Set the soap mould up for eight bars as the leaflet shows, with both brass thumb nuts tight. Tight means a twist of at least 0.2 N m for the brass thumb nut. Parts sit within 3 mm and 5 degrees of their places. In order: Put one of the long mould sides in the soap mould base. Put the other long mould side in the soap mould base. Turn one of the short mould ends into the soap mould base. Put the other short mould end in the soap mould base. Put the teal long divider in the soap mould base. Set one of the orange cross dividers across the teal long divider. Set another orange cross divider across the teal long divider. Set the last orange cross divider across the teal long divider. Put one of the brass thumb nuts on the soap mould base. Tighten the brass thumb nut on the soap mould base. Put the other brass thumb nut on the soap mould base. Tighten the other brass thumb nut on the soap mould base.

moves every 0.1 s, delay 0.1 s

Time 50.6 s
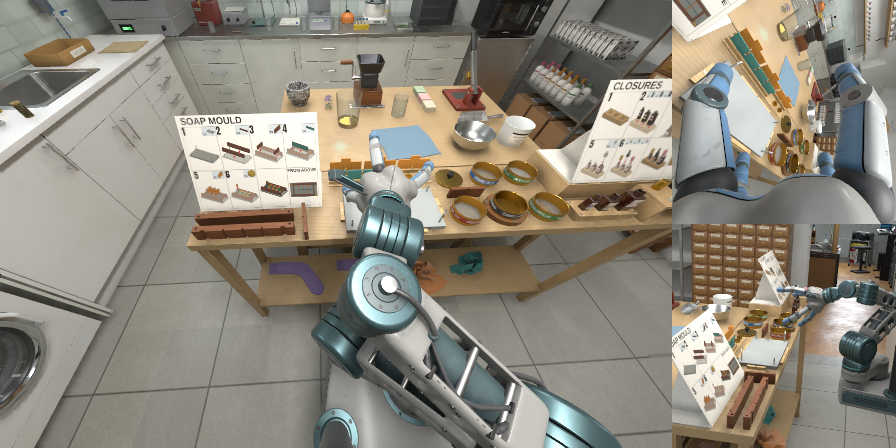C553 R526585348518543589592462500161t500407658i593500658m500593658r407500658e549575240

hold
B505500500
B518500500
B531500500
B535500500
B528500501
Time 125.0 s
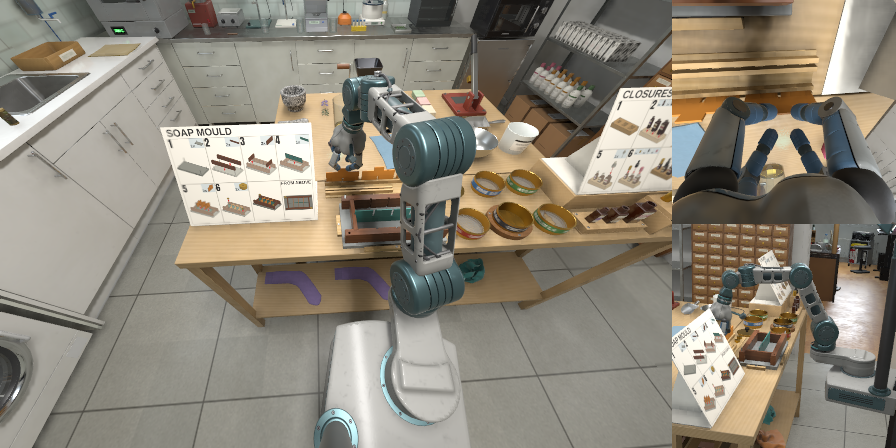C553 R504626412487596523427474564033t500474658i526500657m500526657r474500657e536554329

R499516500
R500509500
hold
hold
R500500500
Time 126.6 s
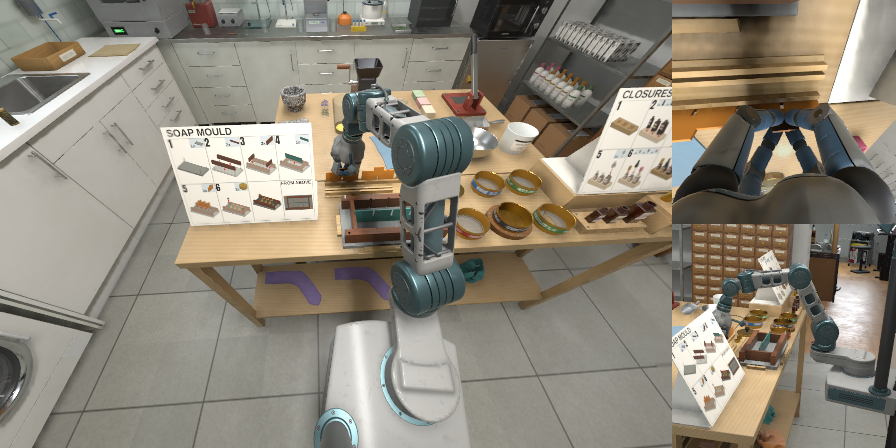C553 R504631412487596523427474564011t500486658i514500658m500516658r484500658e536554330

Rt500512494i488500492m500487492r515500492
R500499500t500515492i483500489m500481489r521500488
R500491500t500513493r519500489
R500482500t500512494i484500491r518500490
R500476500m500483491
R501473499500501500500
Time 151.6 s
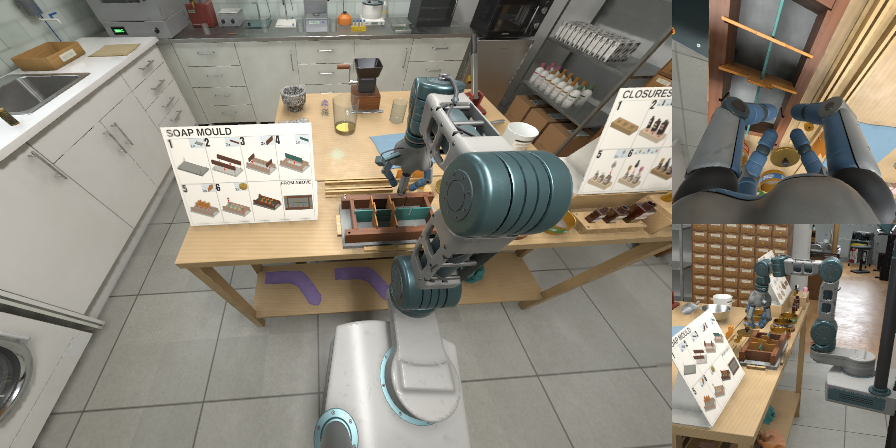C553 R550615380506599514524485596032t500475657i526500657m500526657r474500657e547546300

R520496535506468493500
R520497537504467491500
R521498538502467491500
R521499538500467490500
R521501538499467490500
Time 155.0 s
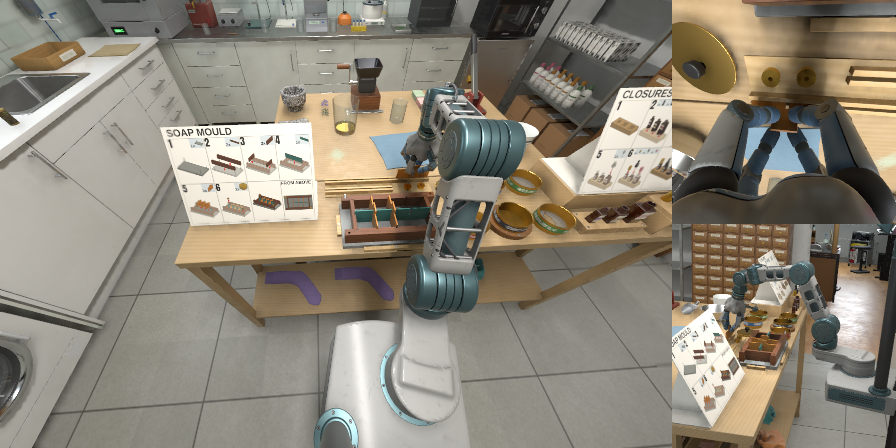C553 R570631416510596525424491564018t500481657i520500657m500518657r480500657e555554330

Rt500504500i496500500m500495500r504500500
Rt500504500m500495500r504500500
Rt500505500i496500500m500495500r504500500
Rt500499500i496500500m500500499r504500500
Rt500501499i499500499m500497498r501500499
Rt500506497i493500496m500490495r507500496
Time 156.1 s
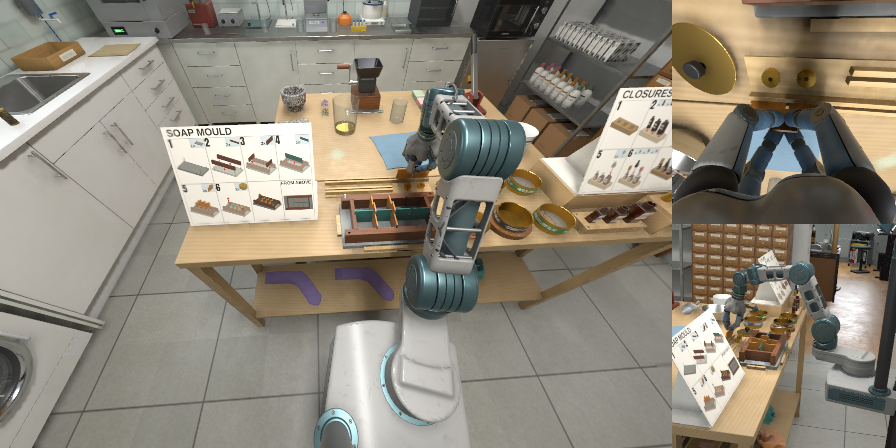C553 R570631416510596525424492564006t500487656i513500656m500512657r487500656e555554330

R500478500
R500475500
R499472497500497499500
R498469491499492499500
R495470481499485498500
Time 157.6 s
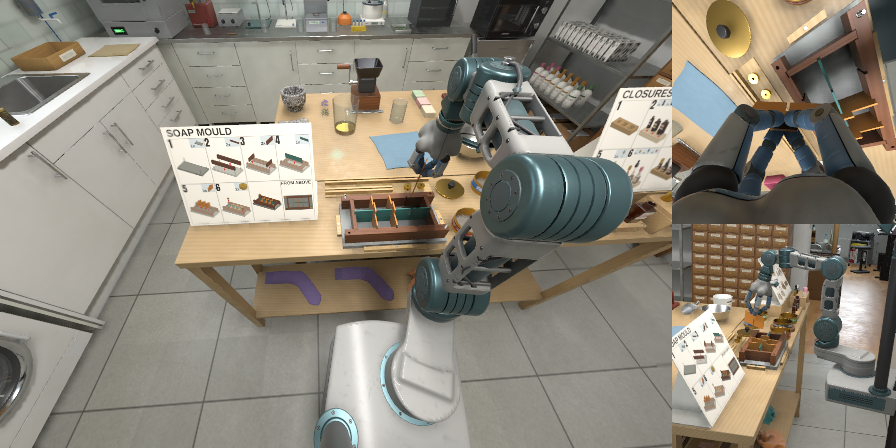C553 R561606379498598521409507460006t500487657i513500656m500512657r487500656e559546293

R492499467495470500500
R493504472496475501500
R496511482497484501500
R498516492498492501500
R498514498
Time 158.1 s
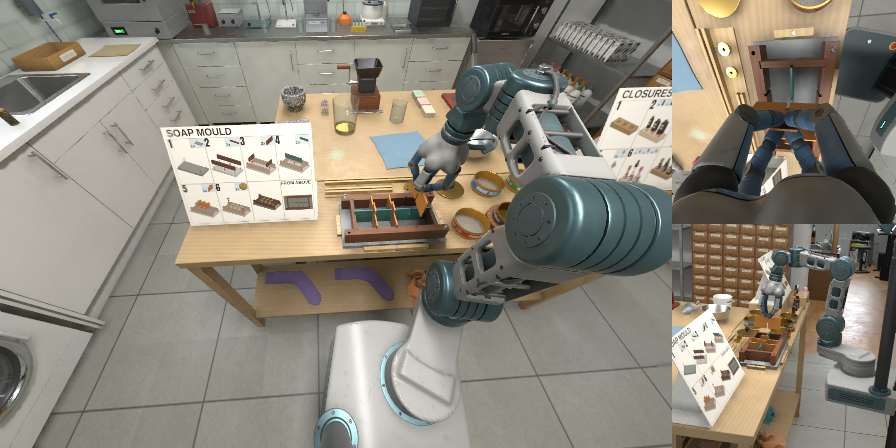C553 R557608366491599513433504426006t500487657i513500656m500512657r487500656e562546287

R500509499
R500505500
hold
hold
hold
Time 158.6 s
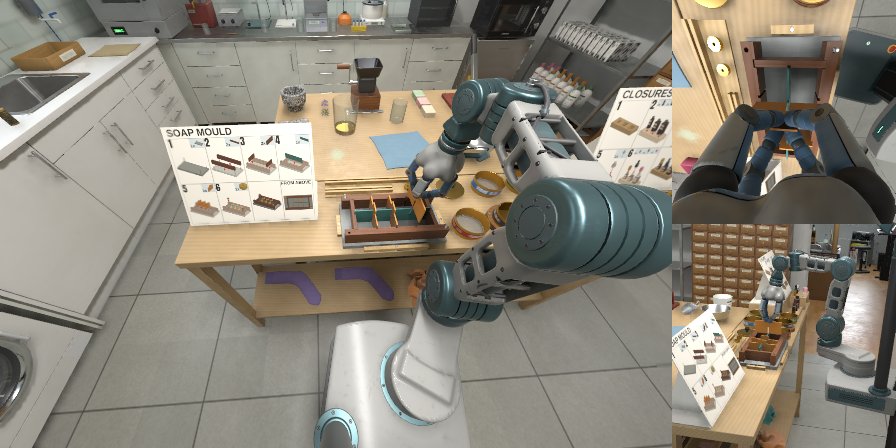C553 R557611365491599512434503425006t500487657i513500656m500512657r487500656e562546287

R500500500
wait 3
R500503501500501500500
R499507502500502500500
R499512502
R500514500
R501511500
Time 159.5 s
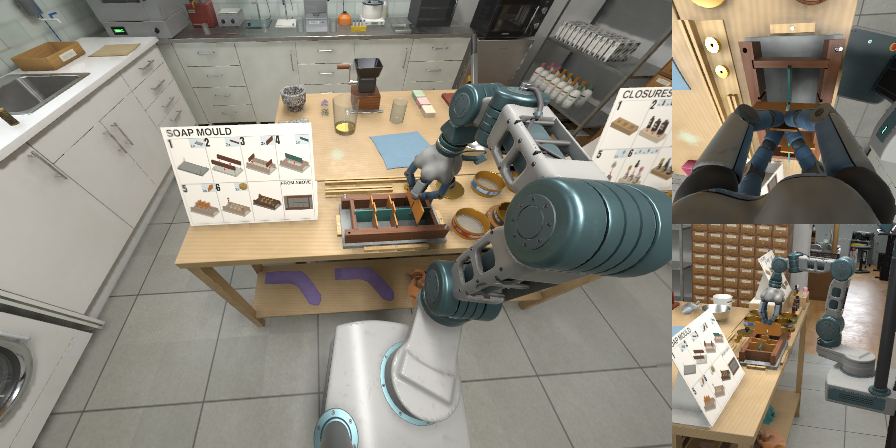C553 R557615366491599512433503426006t500487657i513500656m500512657r487500656e562546287

R500508500
Rt500511494m501483490r513500493
R500502500
hold
hold
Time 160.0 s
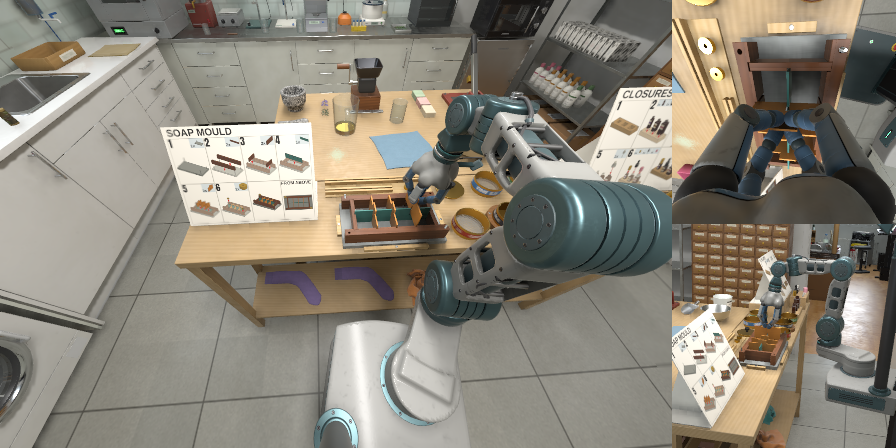C553 R557618366491599512433503426006t500487657i513500656m500512657r487500656e561546287

R500500500
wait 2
R500504499
R499508499
R499509500
R500508500
hold
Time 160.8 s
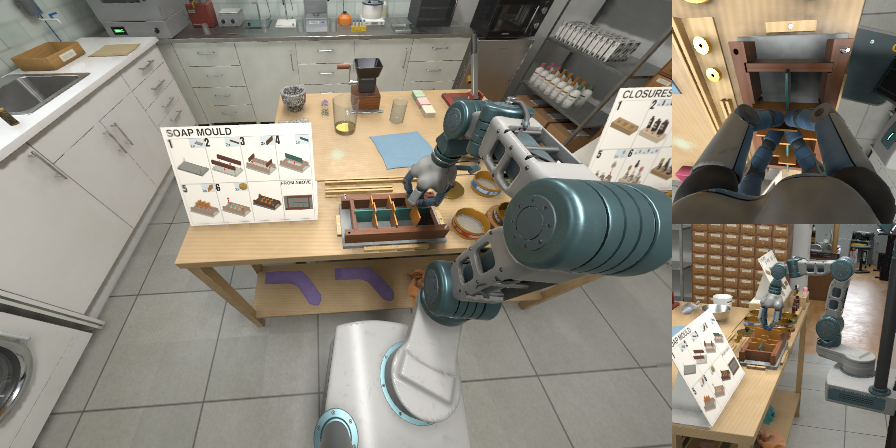C553 R557622366491599512433503426006t500487657i513500656m500512657r487500656e561546287

R500502500
hold
hold
hold
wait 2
R500506500
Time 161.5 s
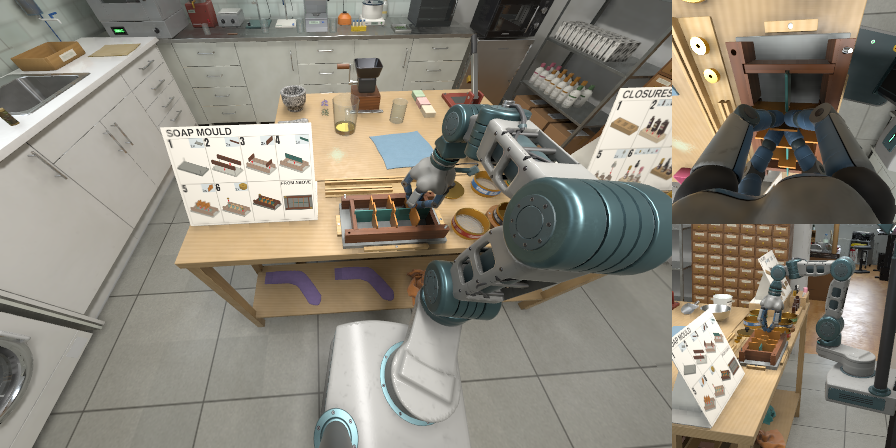C553 R557622366491599512433503426006t500487657i513500656m500512657r487500656e561546287

R500512500
R500514500
R500511499
R500506500
R500503500
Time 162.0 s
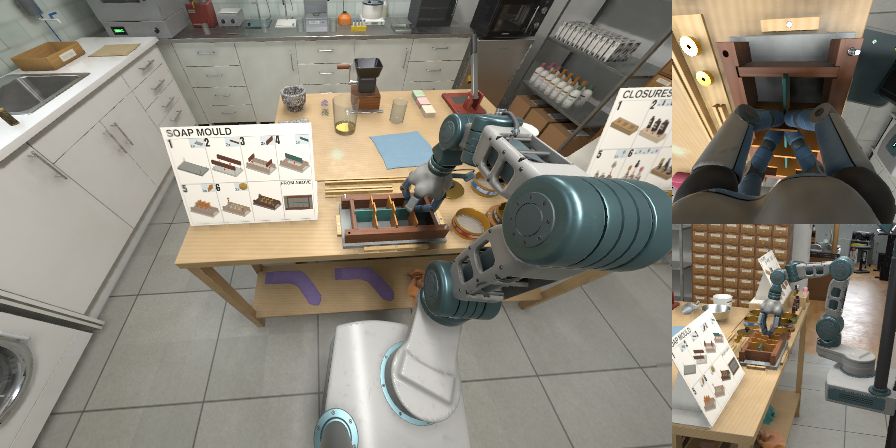C553 R557628366491599512433503426006t500487657i513500656m500512657r487500656e562546288

hold
R500501500
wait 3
Rt500506497i492500496m501491496r507500497
Rt500499500i501500500m500499500r501500500
Rt500498500i502500500m500502500r498500500
Rt500496500i504500500m500504500r496500500
Rt500489500i511500500m500513500r489500500
Rt500487500i514500501m500515500r486500501
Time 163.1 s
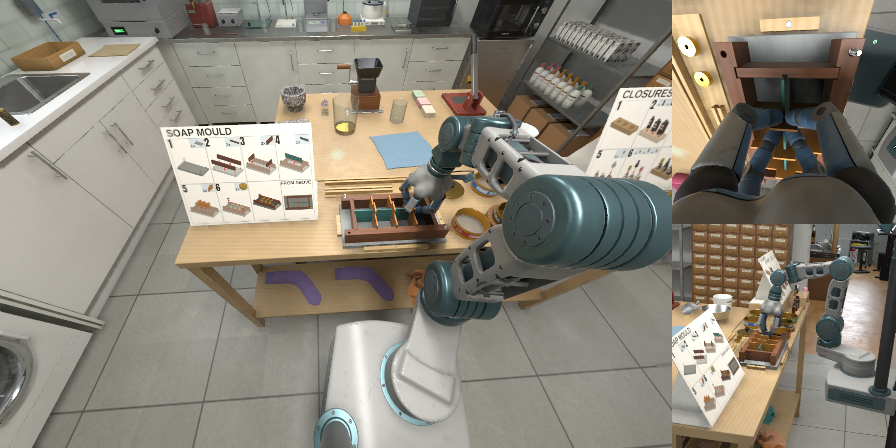C553 R557628366491599512433503426015t500482657i518500656m500516657r483500656e562546288

Rt500490500i510500501m500512500r490500501
R500500500t500497500i503500501m500505500r496500501
R500495500m500501500
R500485500m500499500
R501477505
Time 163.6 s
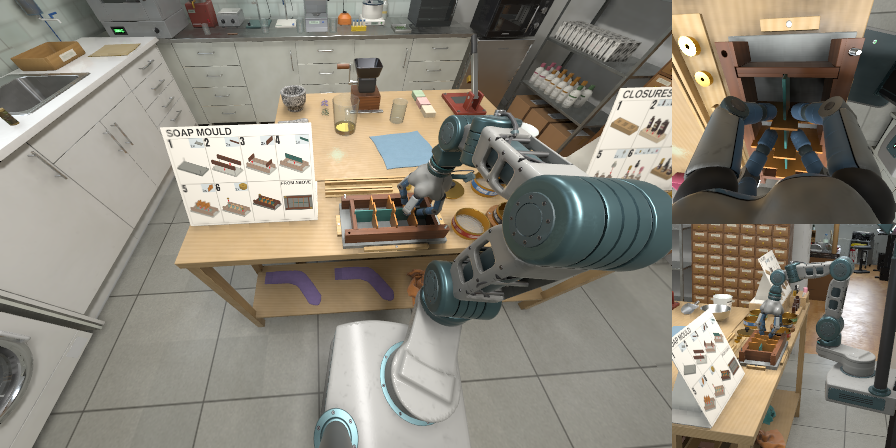C553 R557626366491599512433503426034t500474657i526500658m500527657r474500658e562546288

R502475515501500499500m500499500
R504482530501500497500
R506495545501501496500
R508507554499501495500
R508514557496500496500
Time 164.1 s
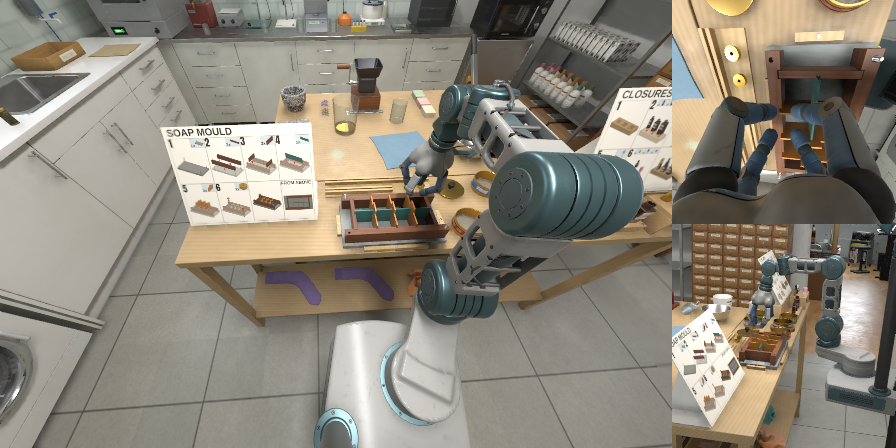C553 R559619383496599512433506426033t500474657i526500658m500526657r474500658e560546304

R507518554493500496500
R507521550492500497500
R505522537493500498500
R503521519
R501515505
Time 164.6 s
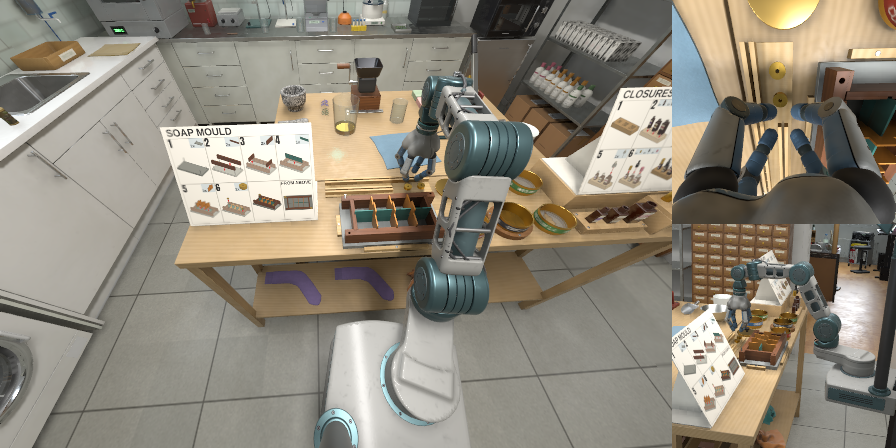C553 R562630404500600499433499426033t500474657i526500658m500526657r474500658e559557333

R500507500
hold
hold
hold
hold
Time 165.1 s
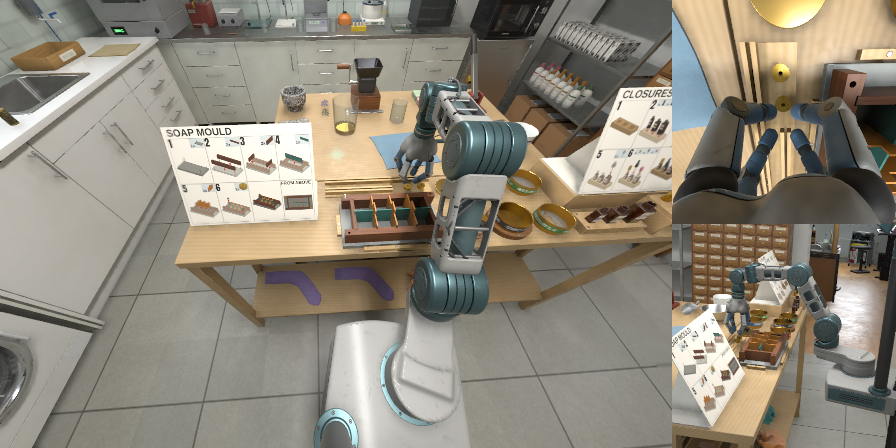C553 R562632405500600500433500426033t500474657i526500658m500526657r474500658e559557333

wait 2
R504508500
R507517501
R506522501
R503523501
R501520500
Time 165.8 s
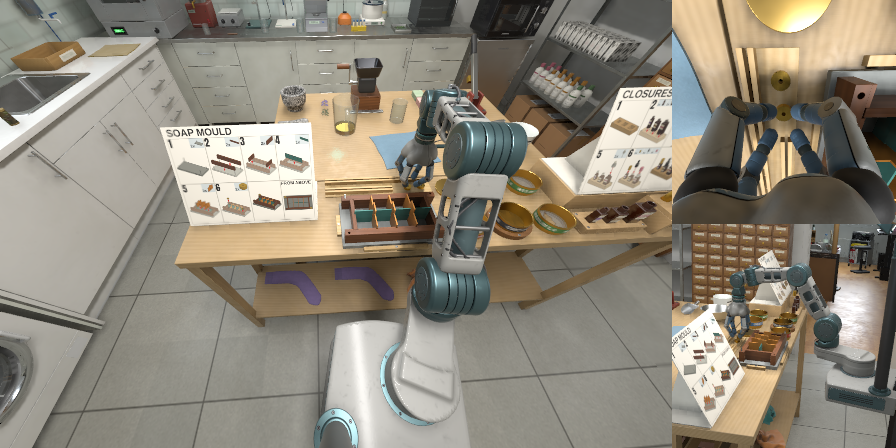C553 R564639405500600500433500426033t500474657i526500658m500526657r474500658e560558335

R501517500
R501510500
hold
hold
Rt500504500i495500500m500495500r505500500
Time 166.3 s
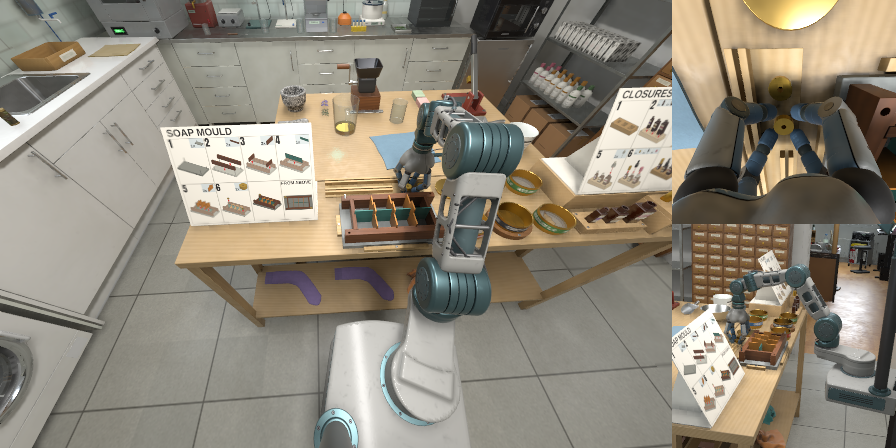C553 R565644405500600501433500426033t500474657i526500657m500526657r474500658e560559336

hold
Rt500504500i495500500r505500500
Rt500504500i495500500m500495500r505500500
Rt500504500i495500500m500495500r505500500
Rt500499500i499500499m500499499r501500499
Rt500507496i487500493m500487493r514500493
Rt500515491i475500485m500475485r526500485
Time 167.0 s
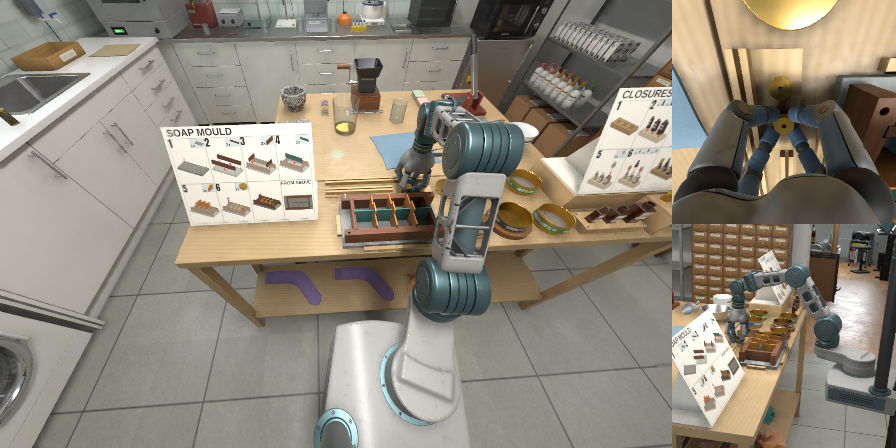C553 R565644405500600501433501426024t500478658i521500658m500521658r478500658e560559336

Rt500522487i467500478m500467479r534500478
Rt500520489i468500480m500469480
R500495499m500469480r532500479
R500486500
R499475500
